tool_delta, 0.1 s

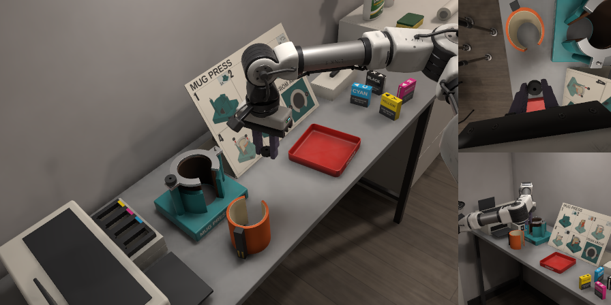R 15 615 686, 0 100 1, -85 0 52, 27. Base. Camera 816, -8 66 74, 99 12 0

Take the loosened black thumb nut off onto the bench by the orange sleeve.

R499459519500500559473 B500500500
